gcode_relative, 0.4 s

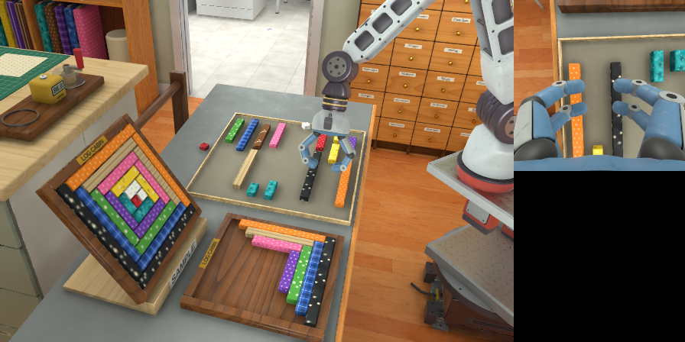R 797 -135 71, 30 28 -91, 70 -72 0, 36, tips 18 -26 131, 18 26 131, -18 27 131, -18 -26 130. Base. Camera 1444 629 758, -42 -70 -58, -87 50 2

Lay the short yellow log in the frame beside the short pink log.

G91 G1 X-69.1 Y-61.5 Z0.1 A-0.3 B0.7 C0.0 S36.3
